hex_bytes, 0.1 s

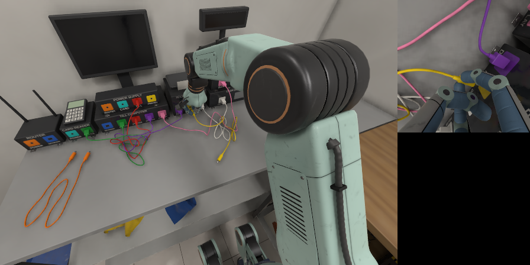R -24 449 544, -9 97 24, -31 -25 92, 16, tips 0 28 102, 10 -2 143, -9 -3 142. Base. Head -21 47. Camera 490, 0 73 68, 100 0 0

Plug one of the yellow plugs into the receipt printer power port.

7FB82F81A800800800D62800800800800800800800800800800800800800800
